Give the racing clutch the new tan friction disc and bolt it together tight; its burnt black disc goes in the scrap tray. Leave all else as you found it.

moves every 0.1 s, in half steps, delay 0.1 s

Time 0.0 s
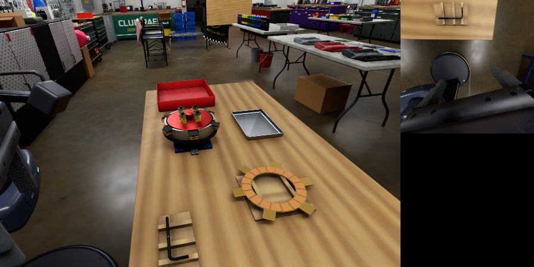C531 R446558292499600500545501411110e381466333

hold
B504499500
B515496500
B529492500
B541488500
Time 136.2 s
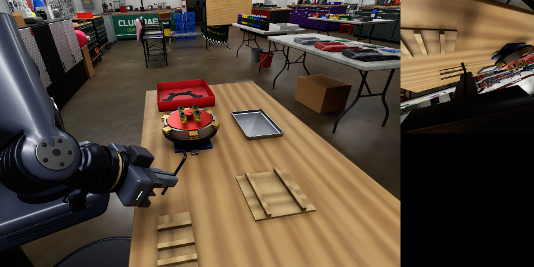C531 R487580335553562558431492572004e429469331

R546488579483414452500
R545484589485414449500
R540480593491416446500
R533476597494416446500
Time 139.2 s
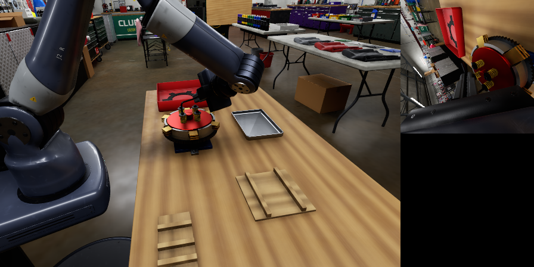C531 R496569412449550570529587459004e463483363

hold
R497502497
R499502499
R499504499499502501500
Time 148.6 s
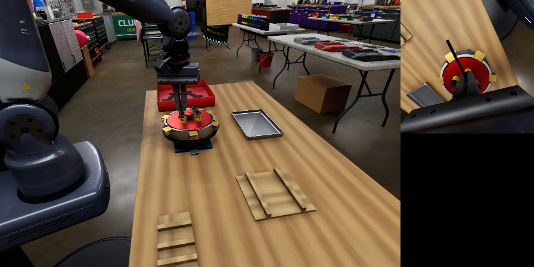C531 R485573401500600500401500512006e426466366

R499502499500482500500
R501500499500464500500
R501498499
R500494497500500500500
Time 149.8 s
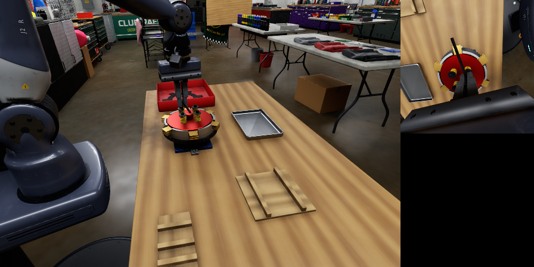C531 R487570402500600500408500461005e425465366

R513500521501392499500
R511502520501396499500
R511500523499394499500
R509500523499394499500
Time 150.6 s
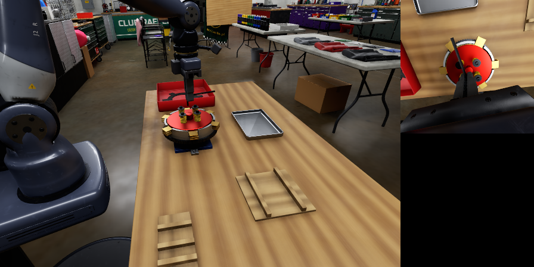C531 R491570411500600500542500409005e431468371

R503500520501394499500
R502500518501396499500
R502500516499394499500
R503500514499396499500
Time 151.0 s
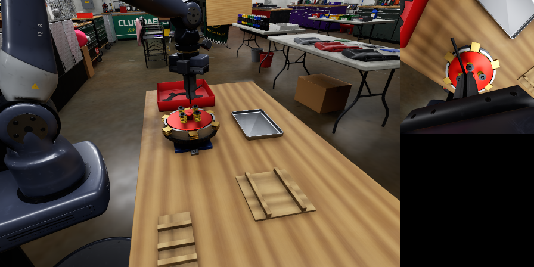C531 R492570416500600500595500468005e432469374

R503498514500398500500
R500498511500410500500
R500500506501438499500
R500500503501472499500
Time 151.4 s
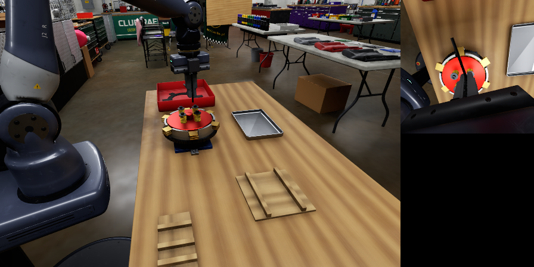C531 R493570419500600500591501541005e434469376

R500500500500490500500
hold
R500498497
hold
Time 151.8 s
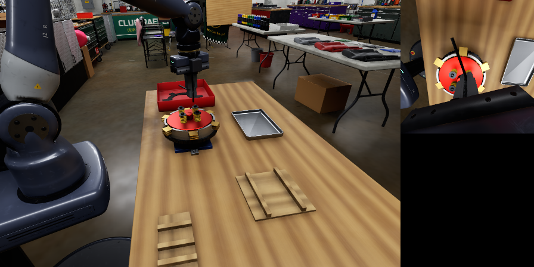C531 R493570420500600500585500553005e434469376

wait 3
R504504490
R507508482
R506508486
R501508496
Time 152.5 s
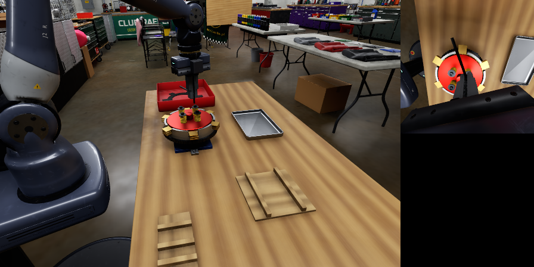C531 R494571418500600500585500553005e434469375

R500510500
R500510500
hold
R499502499500502500500
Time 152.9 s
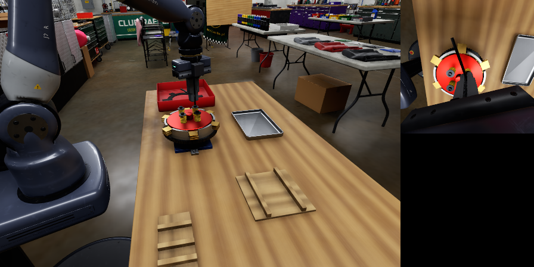C531 R494573418500600500585500553005e435470376

R500502500500518500500
R501502499500534500500
R501502499500528500500
R499502499500514500500
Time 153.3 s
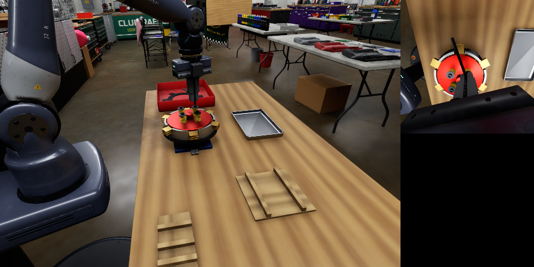C531 R494573418500600500591500541005e435470376

R499502499500506500500
hold
hold
hold
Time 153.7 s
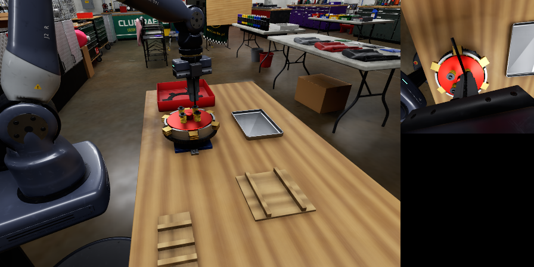C531 R494573418500600500594500535005e435470376

hold
R501502499501544501500
R504502499501588501500
R506502497501606501500
R506502497500606500500
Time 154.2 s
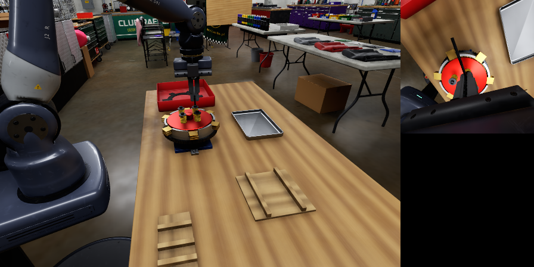C531 R495573418500600500600500493005e436470376

R504502496500606500500
R504502496501604501500
R503502494501606501500
R501502493501606501500
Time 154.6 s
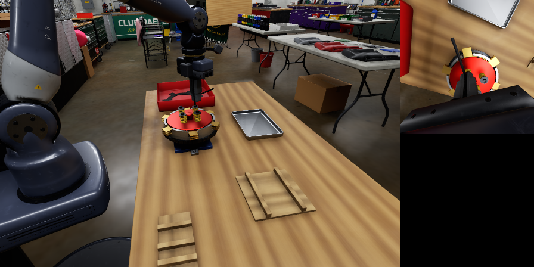C531 R496573417500600500565500424005e437470376

R501502493501606501500
R500502492501606501500
R499502493501606501500
R497502492501608501500
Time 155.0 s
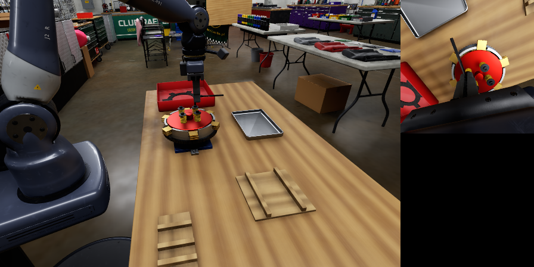C531 R497573416500600500492500400005e437470376

R496502493501608501500
R496502493500608500500
R494502494500608500500
R493502496501600501500
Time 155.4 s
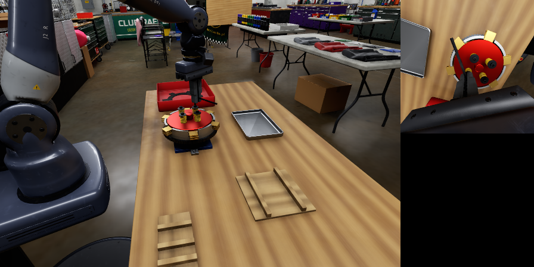C531 R496573415500600500423500436005e436470375

R494502497501566501500
hold
R499502499500508500500
hold
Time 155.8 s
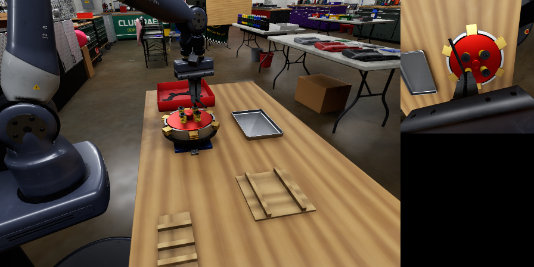C531 R496573414500600500405500468005e436470375

hold
R499500499500490500500
R500498500500478500500
R500492500501482499500
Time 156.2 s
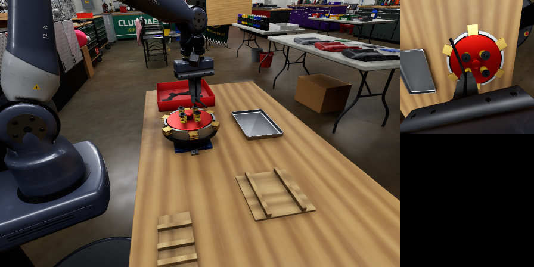C531 R496573414500600499407500463005e436470375

R500484500501486499500
R501482499500454500500
R506486497500412500500
R506492494500394500500
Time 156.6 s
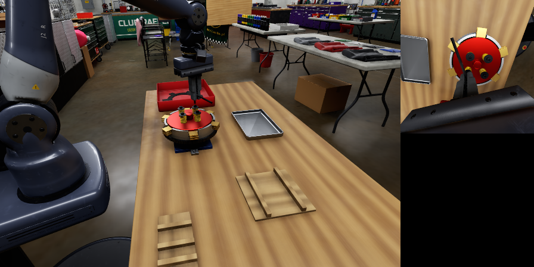C531 R496570414500600500422500438005e435469374

R504494493500392500500
R503496491499390499500
R503500491499392499500
R501500493500394500500
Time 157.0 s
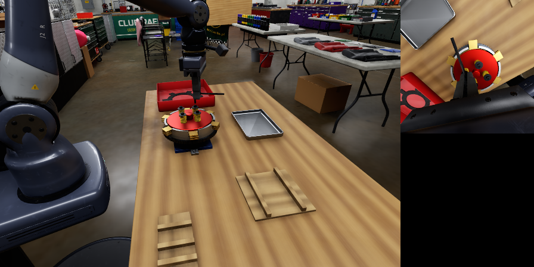C531 R497569413500600500493500400005e435469373

R500500492500392500500
R499500490499392499500
R499500490499392499500
R497500489499390499500
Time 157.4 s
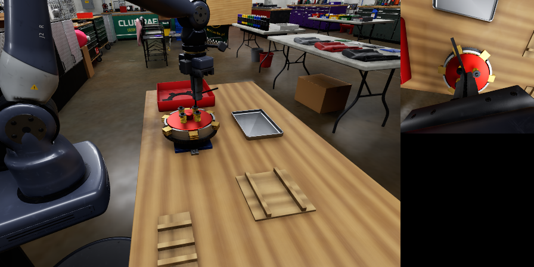C531 R497570411500600500568500427005e435469373

R496500487500392500500
R496500487500398500500
R496500487499408499500
R497500492499436499500
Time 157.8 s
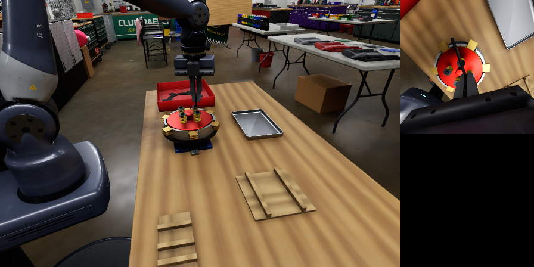C531 R497570409500600500600500496005e434469372

R497500494500468500500
hold
hold
R500498500500500500500
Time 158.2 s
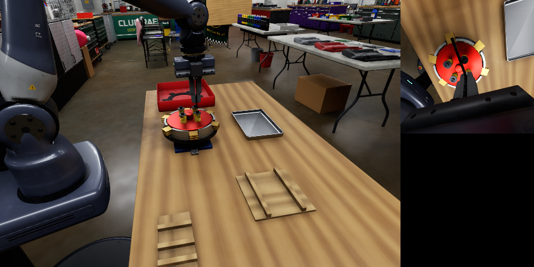C531 R496570408500600500598500519005e433468371

hold
hold
R499500499
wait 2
R500502489
R500506483
R501508487
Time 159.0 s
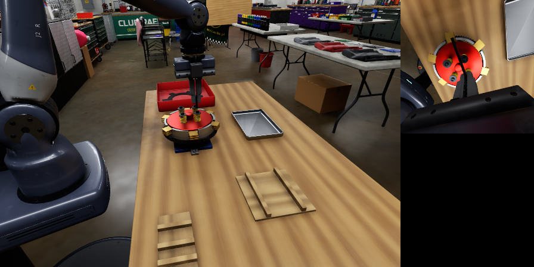C531 R496570407500600500598500519005e433468371

R501510496
R500510500
R500510500
R499506499
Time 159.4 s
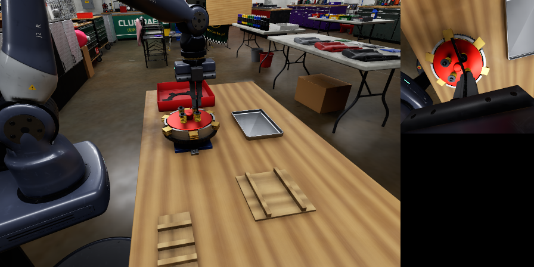C531 R497573406500600500598500519005e434469371

R499502499500502500500
R499502499500518500500
R501502499500534500500
R500502497501528501500
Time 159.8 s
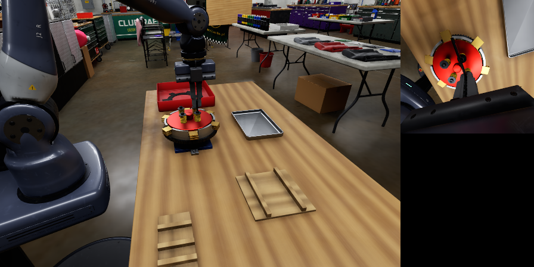C531 R497573406500600500600500509005e434469371

R499502499501514501500
R499502499
hold
R499502499500502500500
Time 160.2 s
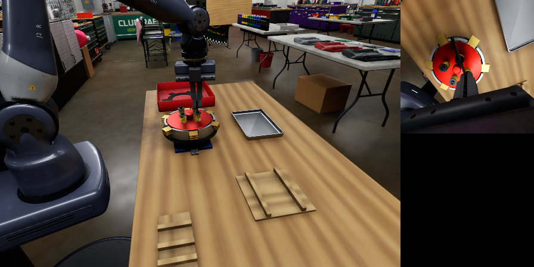C531 R497573406500600500600500500005e435469371

hold
hold
R501502499500544500500
R504502499501588501500
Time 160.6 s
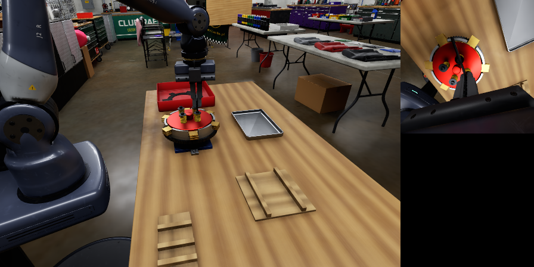C531 R497573406500600500600500495005e435469371

R504502496501604501500
R504502496501604501500
R503502494501606501500
R501502493501604501500
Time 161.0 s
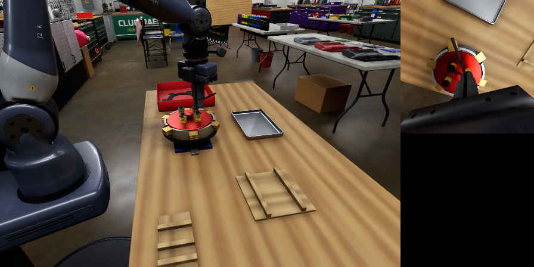C531 R498573406500600500567500426005e435469371

R501502493500604500500
R500502492500604503500
R499502493501604501500
R497502492501608501500
